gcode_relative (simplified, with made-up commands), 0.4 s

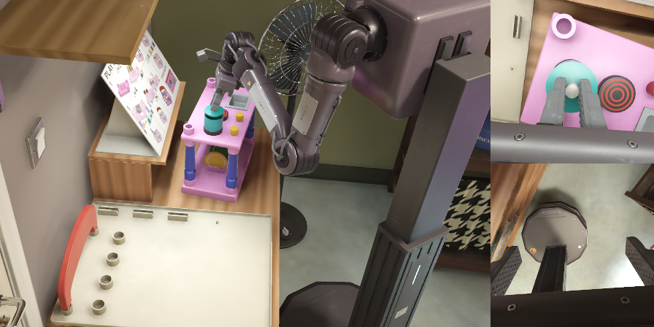R 410 -170 1220, 0 0 -100, 0 -100 0, 110. L 436 319 1080, 15 25 -96, 87 -49 1, 13. Base. Camera -754 1027 1995, 64 -45 -63, -53 -85 7

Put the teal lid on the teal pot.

T2 G91 G1 X-0.2 Y0.1 Z-12.3 A0.0 B0.1 C-0.4 S8.7
